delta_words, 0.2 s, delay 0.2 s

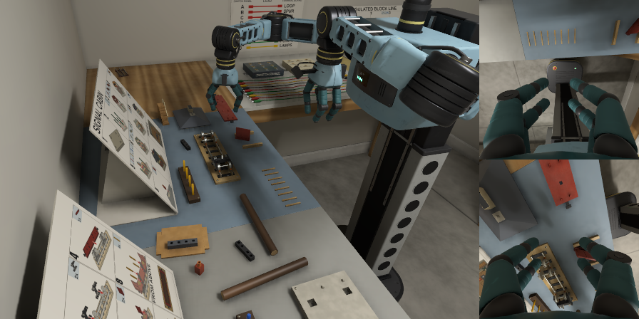R -29 488 1007, 0 100 0, 100 0 -5, 58, tips 19 -37 131, 19 37 131, -19 37 131, -19 -37 131. L 222 377 759, 1 100 0, -27 1 96, 30, tips 19 23 131, 19 -23 131, -19 -23 131, -19 23 131. Base. Camera 588, 3 58 82, 100 -4 0

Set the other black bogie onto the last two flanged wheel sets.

R right 2 up 1 near 4 tipaway 0 open 1t500499500i500501500m500500500r500500500 L right 2 near 4 tipaway 0 open 1t500499500i500500500m500500500r500500500 B525497468
